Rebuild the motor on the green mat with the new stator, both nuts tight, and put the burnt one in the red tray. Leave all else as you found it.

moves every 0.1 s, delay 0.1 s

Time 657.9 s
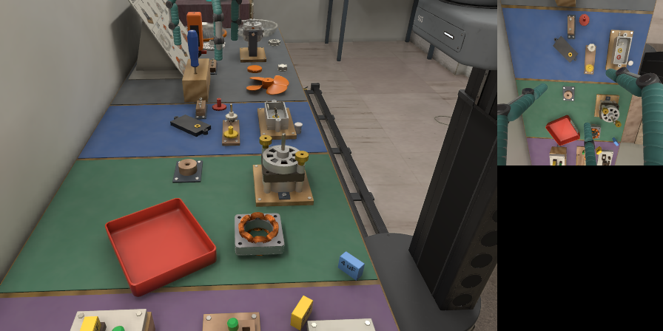C534 R477560452498600503568499573128e530460461

hold
B500504500
B500516500
B500531500
B500545500
B500554500
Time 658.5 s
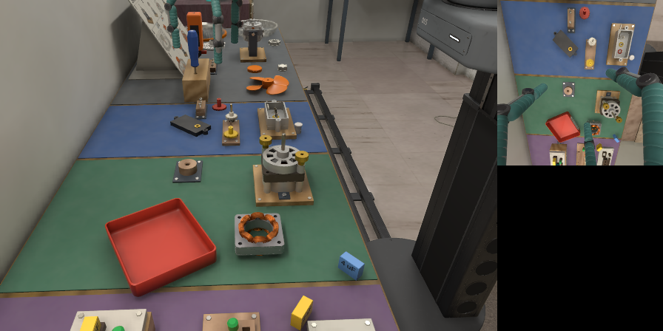C534 R478560444498600502568500573128e531460455

B501558499
B501556499
B500550500
B500539500
B500526500
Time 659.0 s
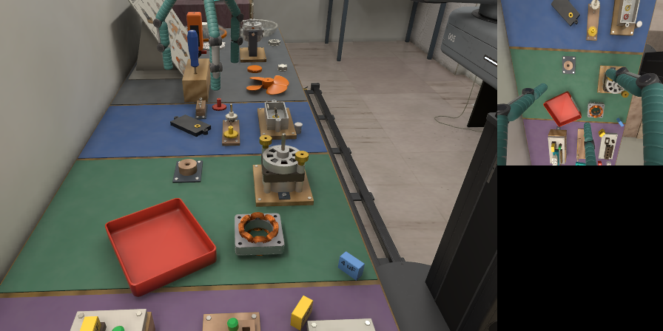C534 R479560413498600503568499573128e532460426

B500511500
hold
hold
hold
hold
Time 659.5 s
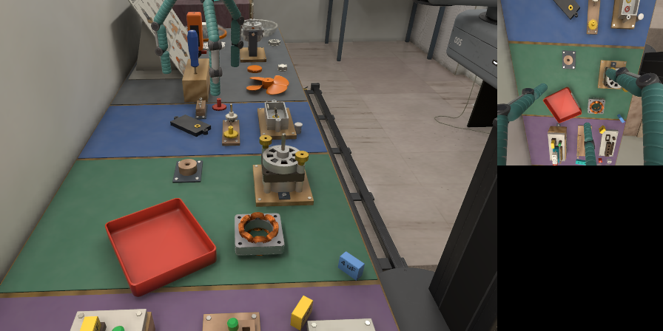C534 R479560410498600503568499573128e532460419

hold
hold
hold
hold
hold
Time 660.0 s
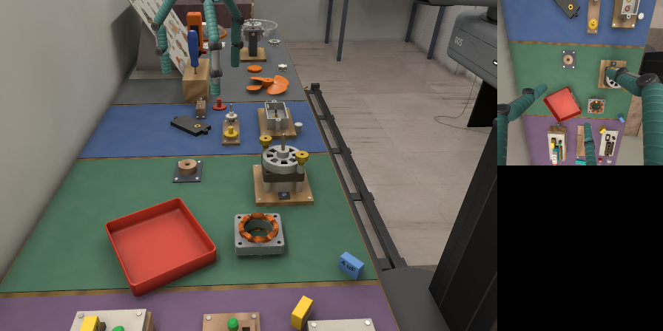C534 R479560409498600503568499573128e532460419

R503498501500508500460
R507497503500517500460
R509496503500530500460
R509496503499542500460
R508496503499548500460
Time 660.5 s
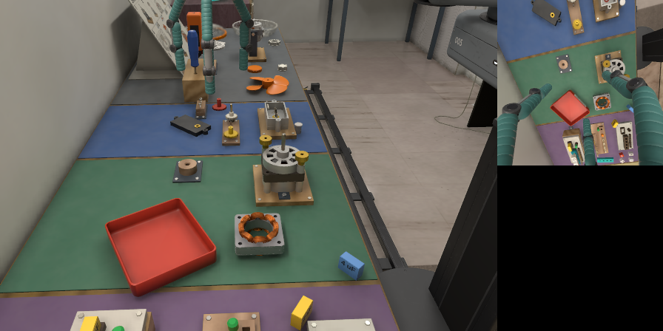C534 R482558410499600503589499546110e534458419

R509496503500551499460
R509496503500552499460
R509496503500553500460
R509496503499553500460
R509496503499553500466
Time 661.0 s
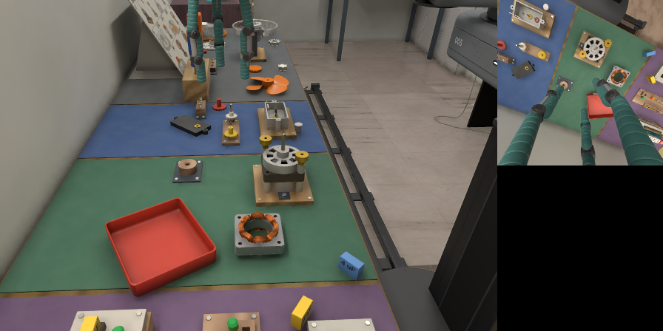C534 R487556412502600502588500453065e537455419

R508496503500553500500
R508496503500553500500
R509496503500553500500
R508496503500553500500
R508496503500552500500
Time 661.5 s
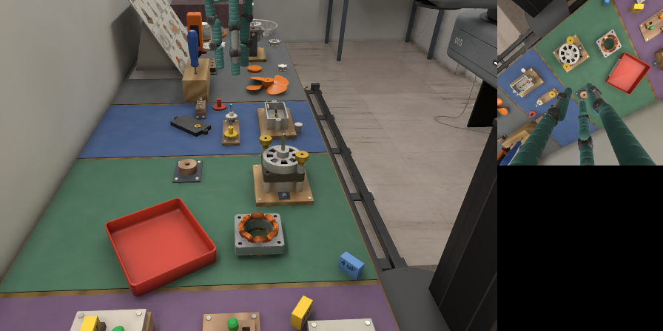C534 R491554413502600500508499400035e541452419

R509496503500553500500
R508496503501553500500
R508496503501553500500
R508496503500553500500
R509496503500553500500
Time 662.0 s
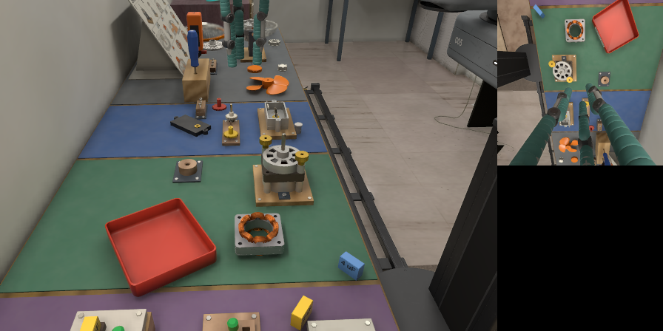C534 R495552415501600499428500431035e546449418

R508496503501553500500
R508496503501553500500
R508496503501553500500
R509496503500553499500
R509496503500553499500
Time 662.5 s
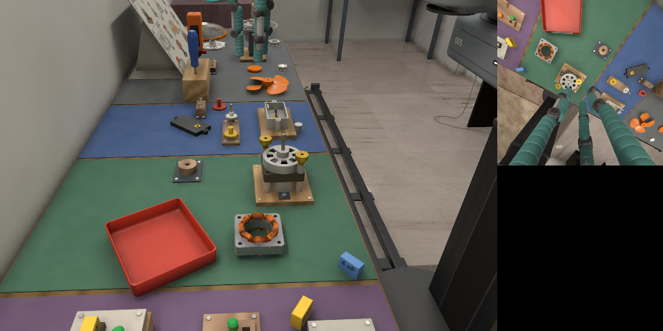C534 R500550416499600499403499523035e552446415

R508496503500552499500
R508496503501549500500
R509496503501543500500
R509496503500532499500
R507496503500519499500
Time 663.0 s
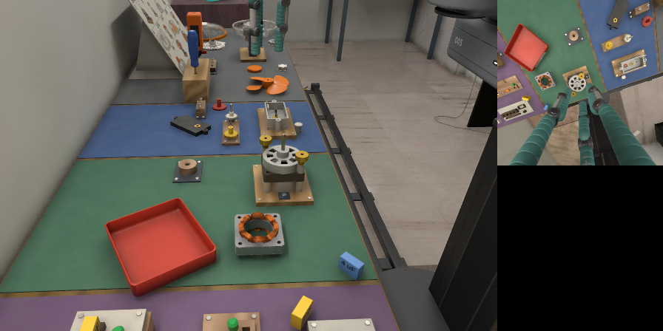C534 R504547418499600500460500592035e556445411

R503498502500509500500
hold
hold
R500500500
hold
hold
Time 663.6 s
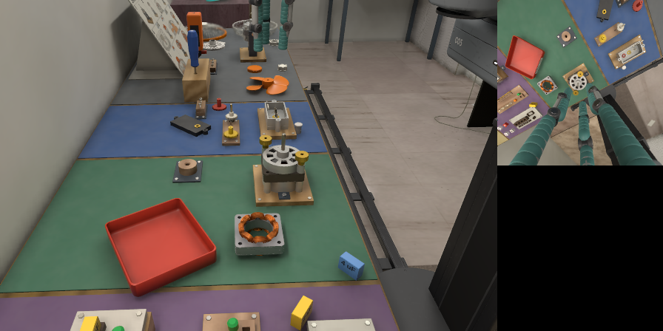C534 R506546419500600500478500597035e558445411

R500502500
R500506500e500506501
R500513500e500513501
R500519500e500519500
R500524500e498521500
R500525500e498521500
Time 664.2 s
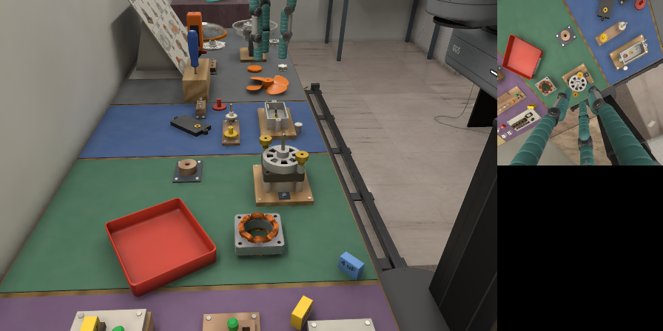C534 R506550419500600500478500597035e558449411

R500522500e499521500
R500519500e501520500
R500520500e500520500
R500520500e500520500
R500520500e500520500
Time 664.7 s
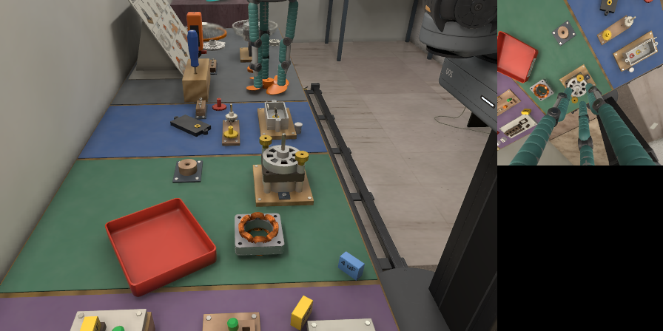C534 R507564419500600500478500597035e557461411

R500520500e500520500
R500519500e500520500
R500520500e500521500
R500520500e500521500
R500520500e500521500
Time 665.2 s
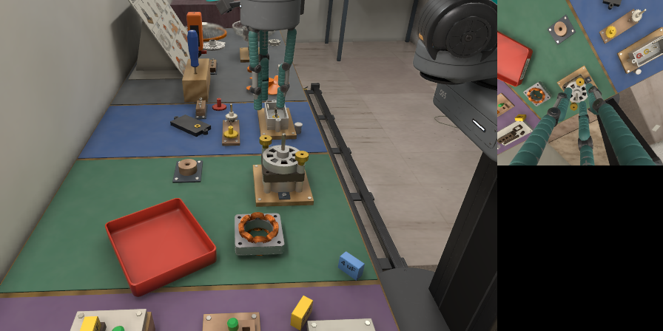C534 R506575419500600500478500597035e557472411

R500518500e501520500
R500514500e502519500
R500508500e502513500
hold
hold
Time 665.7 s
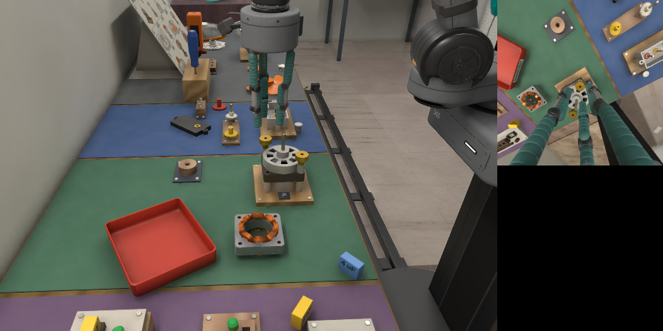C534 R506583419500600500478500597035e558482411

hold
hold
hold
R500505500500505500500
R500510500500513500500
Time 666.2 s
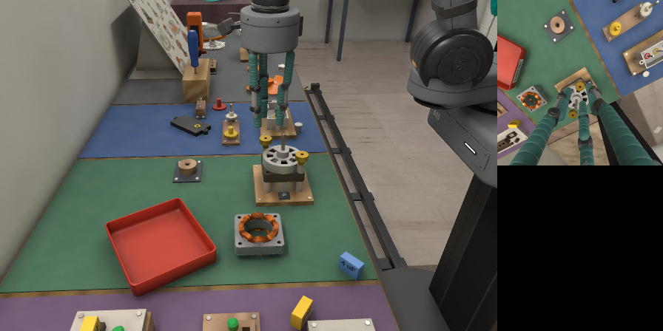C534 R506584419500600500478500598035e558482411

R500512500500524500500
R499511500500531500500
R500508500500526500500
R499505500500517500500
R500504500500513500500
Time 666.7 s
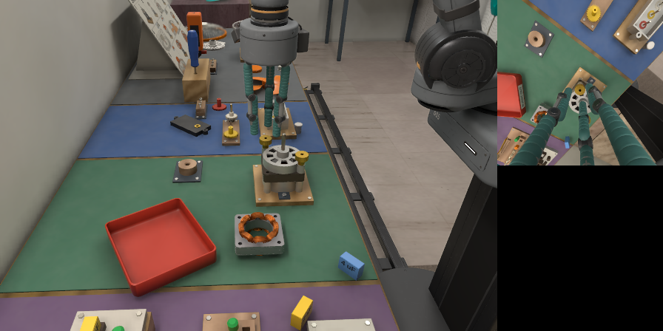C534 R506589419500600500521500598035e555483410

R499504500500512500500e499504493
R499504499500512500500e500508485
R500503499501512500500e502513481
R500504499501511500500e504518482
R500506500501509500500e506523485
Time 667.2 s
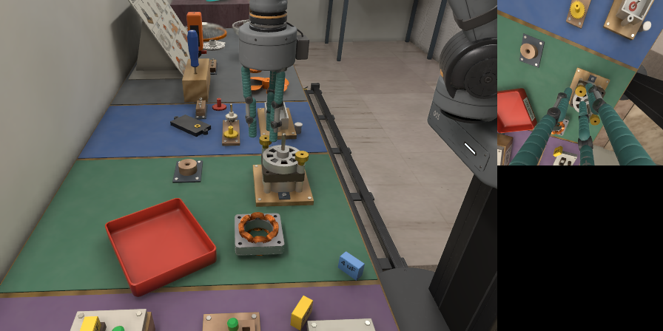C534 R506591419500600499541500591035e555487405

R500507501501509500500e508531488
R502508502501507500500
R502509502500503500478
R499507502
R499504501
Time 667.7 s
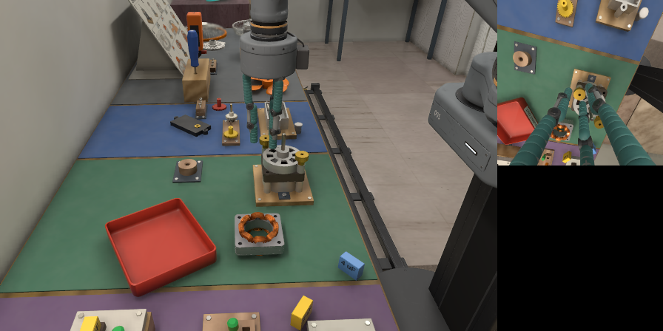C534 R506595419500600500553500585034e557497401

Re507513497
Re507513497
Re506510497
Re506509497
Re505509497
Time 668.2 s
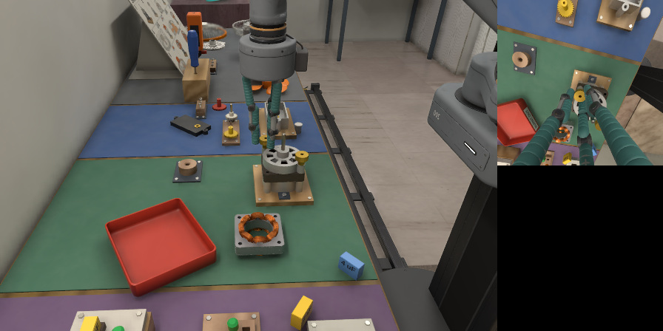C534 R506596419500600500553500585024e557498401

Re505509497
Re505509497
Re505509497
Re505509497
Re505509497
Re505509497
Re506509498
R500500500500500500500
R500500500500496500500
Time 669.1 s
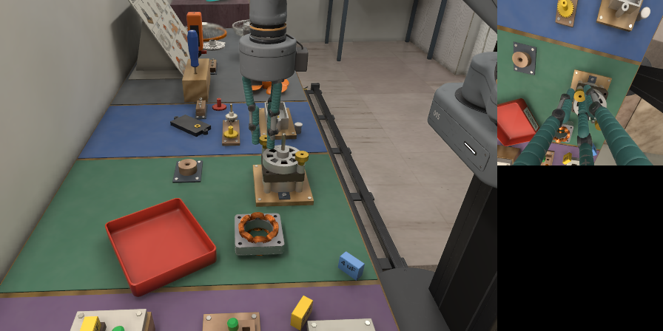C534 R506596419500600500553500585024e557498401

R500500500500490500500
R500500500500476500500
R500500500501458500500
R500500500500448500500
R500500500500445500500
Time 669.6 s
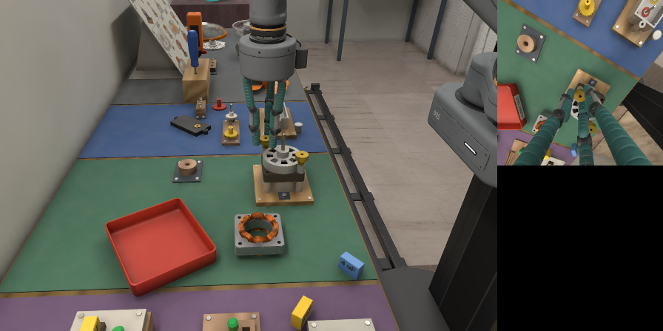C534 R506596419500600500519500598024e557498401

R500500500500444500500
R500500500500444500500
R500500500500444500500e500500500
R500500500500445500500
R500500500500444500500
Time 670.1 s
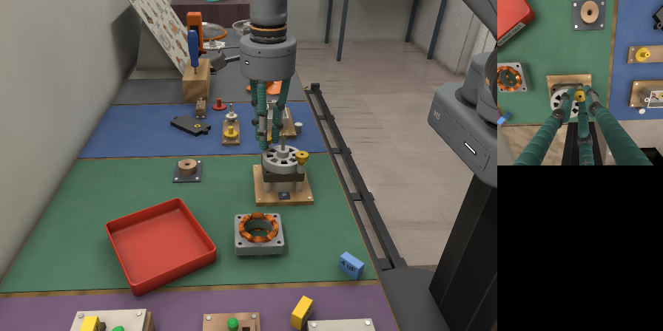C534 R506596419500600500425500567024e556496401

R500500500500444500500
R500500500500444500500
R500500500500444500500
R500500500500444500500
R500500500500444500500
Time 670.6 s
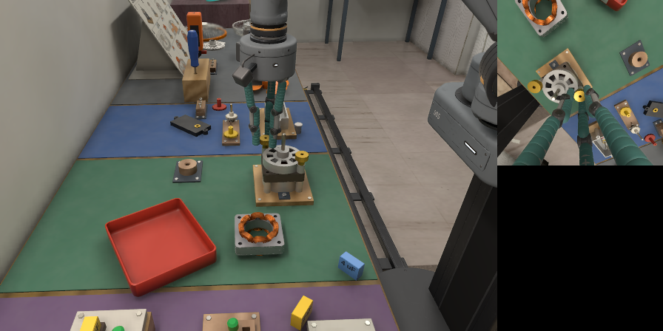C534 R506596419500600500405500469024e555494402

R500500500500445500500e501500500
R500500500501445500500
R500500500501444500500
R500500500500444500500
R500500500500444500500
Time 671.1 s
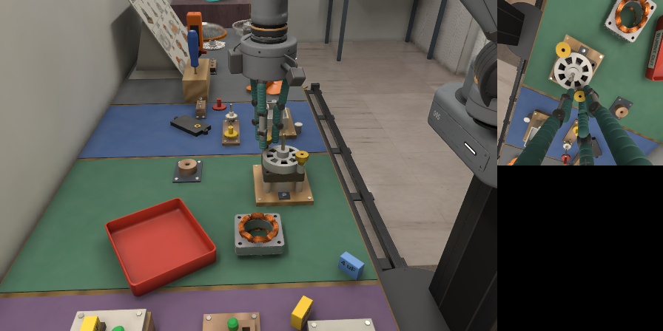C534 R506596419500600500479500402024e555493402

R500500500500444500500
R500500500501444499500
R500500500501444500500
R500500500500444500500
R500500500500445500500e499499501
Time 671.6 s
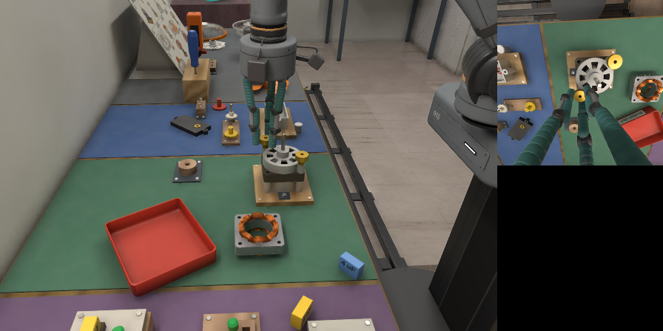C534 R506595419500600500574500433023e554491403

R500500500501444500500
R500500500501444500500
R500500500500444500500
R500500500500445500500
R500500500500456500500
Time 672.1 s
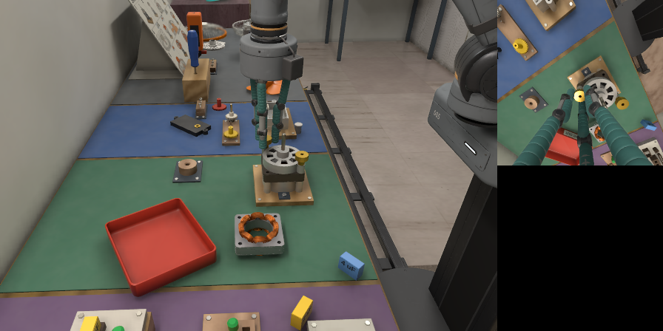C534 R506595419500600500595500530023e554490404

R500500500500473500500
R500500500501484500500
R500500500501488500500
R499500500500487500500
R499500499500487500500e496492509
